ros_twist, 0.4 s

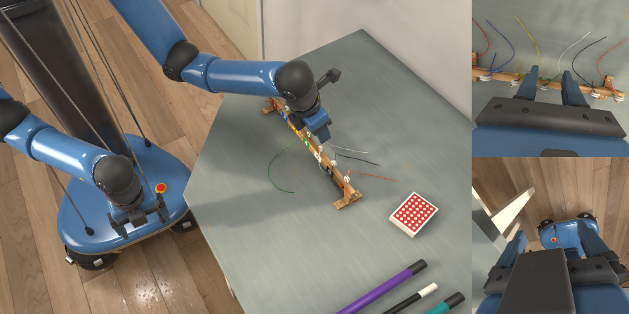R 515 99 806, 0 0 -100, 0 -100 0, 94. L 504 565 881, -3 34 -94, 100 8 0, 42. Camera 1013 194 1676, -55 17 -82, 40 91 -8

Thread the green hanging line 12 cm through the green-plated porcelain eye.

right_twist: {linear: {x: 0.000, y: 0.000, z: 0.000}, angular: {x: 0.00, y: 0.00, z: 0.00}}
right_gripper: {position: 0.094}
left_twist: {linear: {x: 0.007, y: -0.001, z: 0.000}, angular: {x: 0.00, y: 0.00, z: 0.00}}
left_gripper: {position: 0.002}
